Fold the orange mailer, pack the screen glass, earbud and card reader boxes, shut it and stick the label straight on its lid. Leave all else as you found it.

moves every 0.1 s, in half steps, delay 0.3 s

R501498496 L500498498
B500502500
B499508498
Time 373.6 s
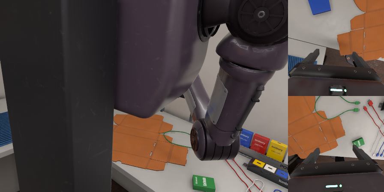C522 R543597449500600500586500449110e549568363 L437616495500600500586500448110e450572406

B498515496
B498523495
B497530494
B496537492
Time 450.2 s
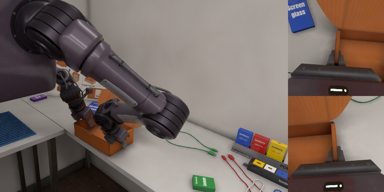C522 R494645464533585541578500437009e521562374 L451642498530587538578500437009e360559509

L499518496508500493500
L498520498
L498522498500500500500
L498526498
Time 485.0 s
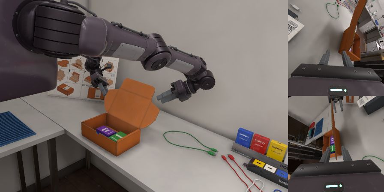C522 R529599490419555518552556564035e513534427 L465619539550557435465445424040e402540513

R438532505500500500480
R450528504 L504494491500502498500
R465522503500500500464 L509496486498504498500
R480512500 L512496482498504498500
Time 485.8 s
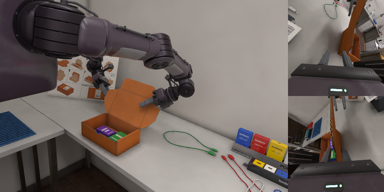C522 R511610493419555519552555565025e516533425 L468619537550556433462445426040e404541512

L511494476499506496500
L498480461497508495500
L487466446495510495500
L490466443495512493500e487482512
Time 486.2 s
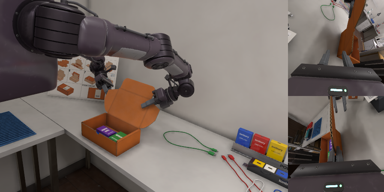C522 R511610493419555519553555565003e516533425 L472619533548553430457445429040e406542511

L500472445495514493500
L515480448
L527488453
L532494458498500500500
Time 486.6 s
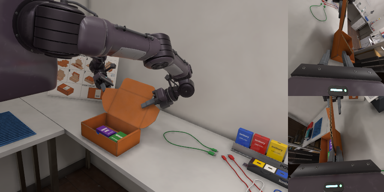C522 R511610493418555518552555565003e515533425 L470613524544549425449445434040e402538514

R495498497498502498527 L537498463498500500490
L541504472497504497500
L536508483495510495500
L521502490
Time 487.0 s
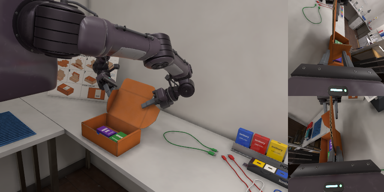C522 R511610493419556518553555564003e515533425 L476611515543548423447445436041e402538514

L505498495500502498500
L497498497
L495498497500500500490
L495498497500498500470
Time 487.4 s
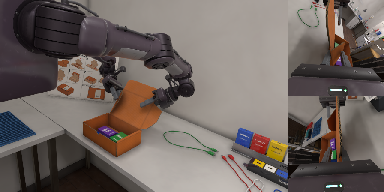C522 R511610493419556519553556564030e516533425 L483613513540545420442444440031e412539509

L497498495
hold
R503494495500500500505
R532472486
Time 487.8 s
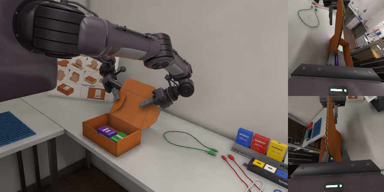C522 R511610493419556519553556564030e516533425 L483613513540544420442444440006e411539509

R558456478
R552476460500500498500
R528508445499496496500
R519524439497496495500
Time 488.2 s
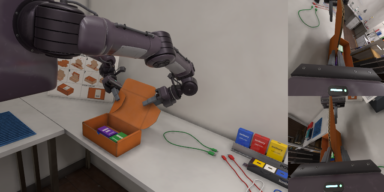C522 R516607492419556519553556564030e516531425 L483613513541544420442445440006e411539509

R516522444497498495500
R508512465498498498500
hold
L495498497500500500500
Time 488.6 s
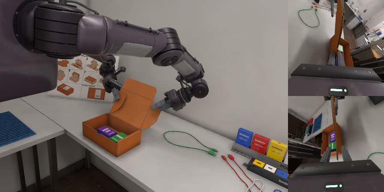C522 R524609481420558516553555564035e521528420 L483613513540544420442445440006e411539509

hold
hold
L497496495
R493496494
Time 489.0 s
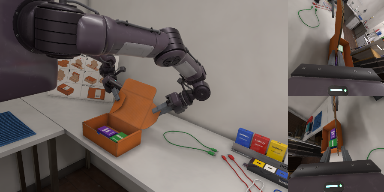C522 R525610478420559515553555565035e522528418 L483613513541544420442445440006e412540509

hold
R495496497
hold
hold
hold
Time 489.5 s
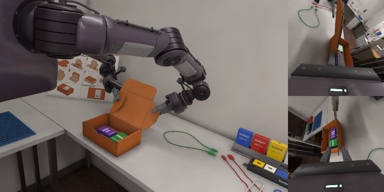C522 R524609478421559515553555565035e522528417 L483613513540544420442445440006e412539509

R490496479500504500500
R486494462502506498500 L495496495502500500500
R482492461508504493500 L492496490507500495500
R476488468512502490500 L490494488512498490500
R471486475513500488500 L488492487513498488500
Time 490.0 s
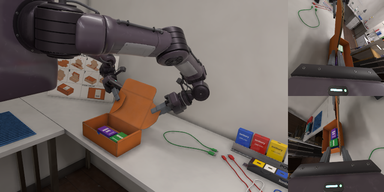C522 R523609476421559517554555564035e524527415 L483613513540544420442445440006e412539509

R470484479513500486500 L486492489513498488500e440510524
R467488483515498487500 L488494491515496489500
R463492484515498489500 L489494494515496487500
R462492486515498489500 L491496492515496487500
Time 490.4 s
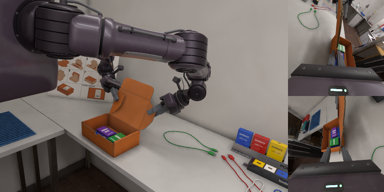C522 R519607470426563523559544567035e532526396 L482612510542548423437454437006e405539512

R462494486515498489497 L494496490515494487500
R463496490515498489497 L494496490515494487500
R465500492515500489500 L492498490515496489500
R467500493515500489500 L492498490515496489500
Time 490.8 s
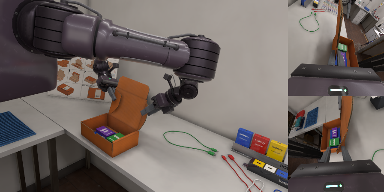C522 R513605466433568531563530571035e535527379 L479611509547552429433468433006e390542517

R467500493515498489489 L492498488515496487500
R470504496515498489500 L494500489515496487500
R476506497515498489500 L494500489515498487500
R480506498515500489500 L492500488517498487500
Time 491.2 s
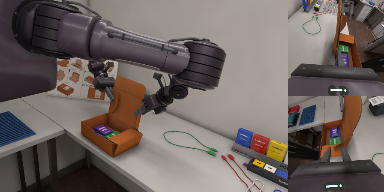C522 R506605465440570538566516574026e534528368 L477610507553554435432482429006e378545517

R480506498515500489488 L492502488517498489500
R484504497515500489500 L492502488515498489500
R487506495515500489500 L490504488515498489500
R489506496515500489500 L490504488515500489500
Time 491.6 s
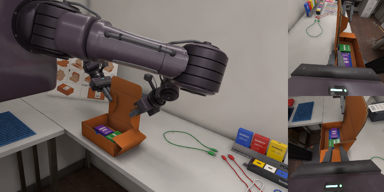C522 R501607464446571546566502575017e533529362 L476610505559555441431497428006e368547517

R491506496515500487488 L490504488515500489500
R491506494515500487500 L490506488515500487500
R491506494513500488500 L490506488515500487500
R491506494515500489500 L490508488515500489500
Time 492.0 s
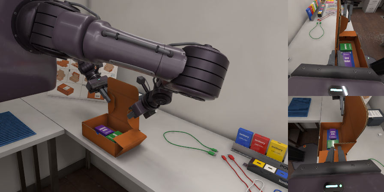C522 R499608463453570554566487574005e532529356 L474610503565556448432511428006e361548515

R493504494515500487500 L490508488515500489500
R493504492515500487500 L491510486515500489500
R495504495515500489500 L491510486515500489500
R495504495515500489500 L489510485515500489500
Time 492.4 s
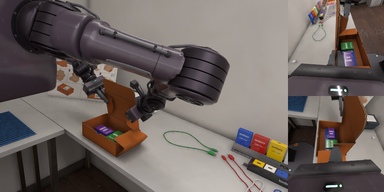C522 R497610462460568561564473572000e530529352 L472611501570555454434526430006e354548514

R495504493515500489500 L489512485515500489500
R494508490510500490500 L489514485515502487500
R492512490506500493500 L487516485515502487500
R494512490505500495500 L487518485515500487500
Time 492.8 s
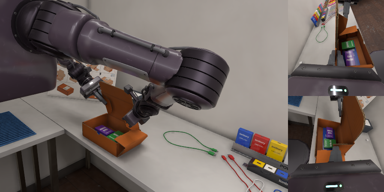C522 R496611461466564569560459568000e529530348 L471611499575553461437540433006e348548512

R494512490505500497500 L485524483515500487500
R493512492 L485528483517500487500
R493512492502500498500 L487528483517500485500
R495512493 L487532485517500485500
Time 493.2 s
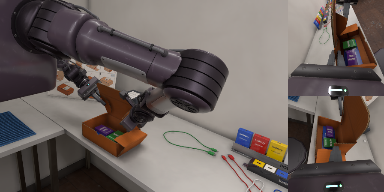C522 R495614459469562572558452566000e528530346 L469611497580549465441551438009e344548510

R495512493 L483534482517500487500
R495514493 L482538480517500487500
R495514493 L481544482517500489500
R495512495 L480546479517500489500
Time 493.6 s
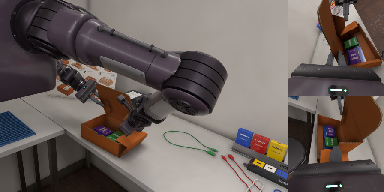C522 R494616458470561573558451565000e527531345 L469612496585544471447564445014e341548508

R495510497 L478550477514500491500
R497506497 L476550477509500498500
hold
hold
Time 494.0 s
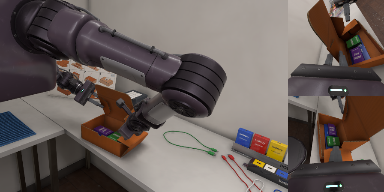C522 R493620457470561573558451565000e527532346 L468613495589538475455575452019e339549506

hold
hold
hold
R500500502
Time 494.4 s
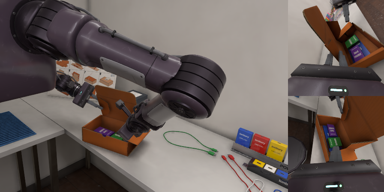C522 R493620456470561573558451565000e527533346 L467613494591535477458577453018e338550505

R501500504
hold
hold
hold
L488530491496498509510
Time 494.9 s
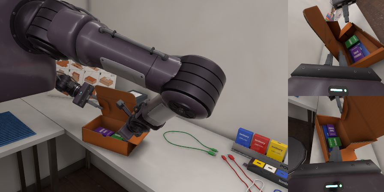C522 R494620457470561573558451565000e527533346 L467613494591535477458578453018e338550505

L491518492489494512503
L495506493487492512500
L500496492489492512500
L505486495490492510500
L505492497488492510500
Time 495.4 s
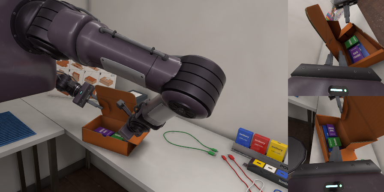C522 R494621457469561573558451565000e528533346 L467613494590537477456573448016e338550505

L502496498488492510500
L502496500488492510500
L500498500487490512500
L500498498487490512500e509496508
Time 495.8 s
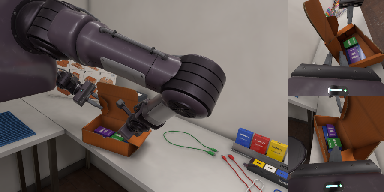C522 R494620457470561573558451565000e527533346 L468612493588543478454564438021e338550506

L501498496488492510500
L500498498488492510500
L500498498486492509500
L502496498486492509500
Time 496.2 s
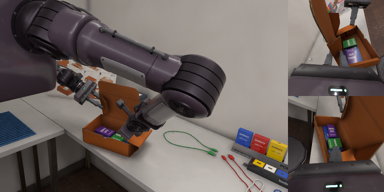C522 R493620457470561573558451565000e527533346 L468612493585548480454553429021e339549507

L500498498487490512500
L500498498488492510500
L500498498493496505500
L498498500498498502500
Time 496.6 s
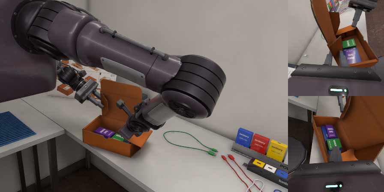C522 R494620457470561573558451565000e527533346 L469611493583553480455541421021e340549507

L498498498
L498498498500500500490
L498498500500500500490
L498498500500500500490
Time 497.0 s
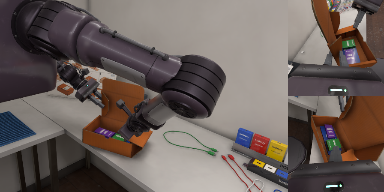C522 R494620457470561573558451565000e527533346 L469611493581556480456534417021e341549508

hold
L498500498502500500494
L498500498502500498494
hold
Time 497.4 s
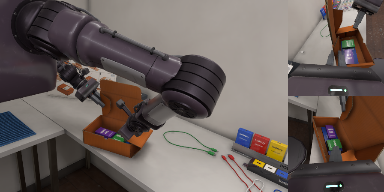C522 R494620457470561573558451565000e527533346 L469611493581556480456533417012e341549508

hold
hold
L498498500500500500490
hold
hold
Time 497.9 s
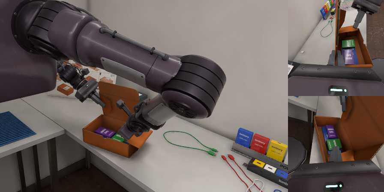C522 R494620457470561573558451565000e527533346 L469611493581556480456534417006e341549508

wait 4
L499500504
hold
L500498502
hold
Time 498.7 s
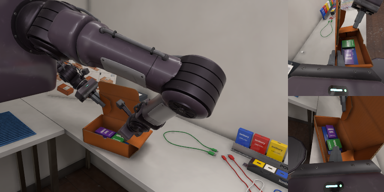C522 R494620457470561573558451565000e527533346 L469611493580556480456534417006e341549508

hold
hold
L500500508489500504500
L504502517476500509500
L509504522473502513500
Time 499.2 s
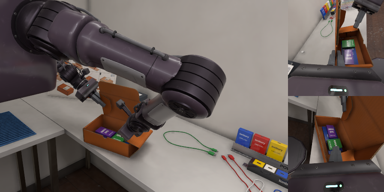C522 R494620457470561573558451565000e527533346 L469611493580556480456534417006e341549508

L511504525473506511500
L509504526475510511500
R496498501496500499540 L509502524477510511500
R484500517484502499500 L510500521479512512500
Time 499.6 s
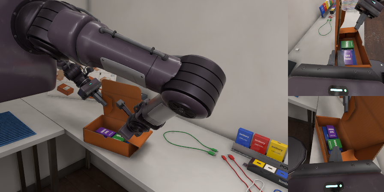C522 R494620457470561573558451565000e527533346 L471612497576558471453518414006e345550510

R472502535470504498540 L508502520479512512500
R468502542464504496540 L510502521479512514500
R469502540462506496540 L510504521481514514500
R469502538462506494540 L510504519483514515500
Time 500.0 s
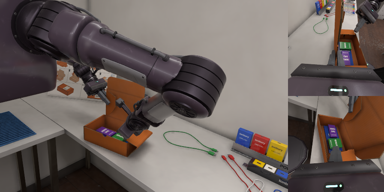C522 R492621458470565570558455568000e528534349 L473613502568557454445498416006e356550513

R469500538462504494540e508504624 L511506515483512515500
R467498538462504496540 L512506513484510515500
R468500536462506496540 L510506510486508515500
R468500536462506496534 L505504507492504510500
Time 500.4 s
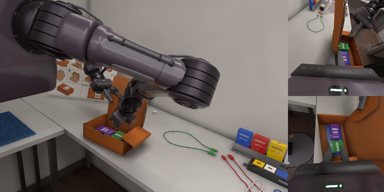C522 R485622469475585547560476576040e533538376 L477613508555554436438476425006e378547517

R470498534466506495500 L500502500
R480496518480504496500
R491498502492500498500
hold
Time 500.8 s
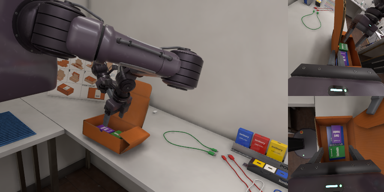C522 R478622478479595522563496578096e527537403 L479614510548551429437463431006e390544516

R501500496
hold
hold
hold
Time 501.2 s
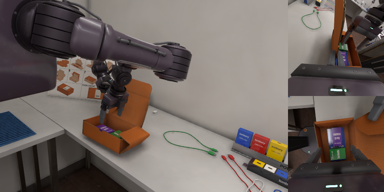C522 R477621480480597515564501577096e526537407 L478614510548552429437464431006e390544516

R501500496
hold
hold
hold
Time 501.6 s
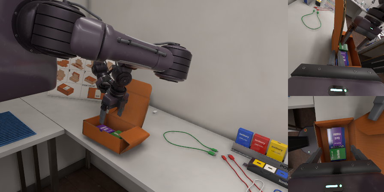C522 R477622480480597516563500577096e526537407 L478614510548552429437464431006e390544516

R518514483502496500496 L494500489507502495500
R535530473502490500500 L490498481512500492500
R535540473 L488498479514500491500
R525544479 L489496483514500491500
R515546487 L494498490
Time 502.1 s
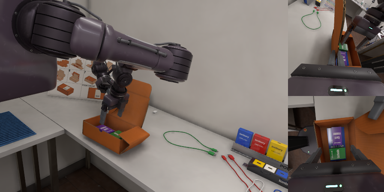C522 R478623478480597516562500578096e527538405 L478614510548552430436466431006e388545516

R510542494 L497498495502500498500
R503524497
hold
hold
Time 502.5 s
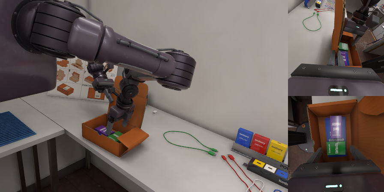C522 R484633474479597515560500580092e528541400 L476613507552555435435476428006e378547517

hold
hold
hold
R501512496500498500497e499498506
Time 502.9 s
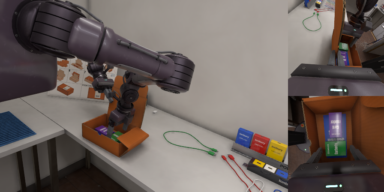C522 R485636474479597516560500580092e527542399 L476613507552555435435476428006e377547517

R499526496
R498526498
R499520496500500500497
R500510498502500500497
hold
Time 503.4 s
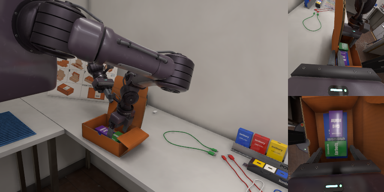C522 R485639474479597515559500581091e527543400 L476613507552555435435476428006e377547517

hold
R498498498500500500497
hold
R498500498500500500497
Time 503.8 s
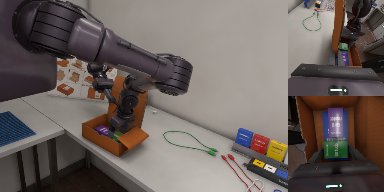C522 R485642473479596516559500581086e526544400 L476613507552555435435476428006e377547517

hold
R498498498500500500497
hold
R500498500500500500497
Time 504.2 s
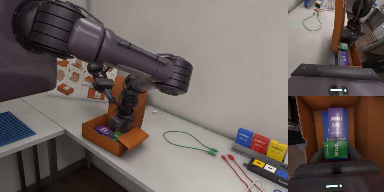C522 R485642473479596516559500581080e526544400 L476613507552555435435476428006e377547517

hold
R500500498500500500497
hold
R498500498500500500497
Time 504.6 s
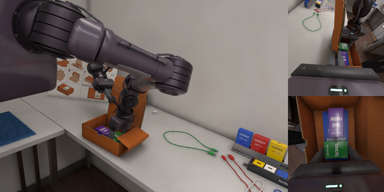C522 R485642473479596515559500581075e526544400 L476613507552555435435476428006e377547517

R491498504
R486498509500500500522
R490498508
R496498501
hold
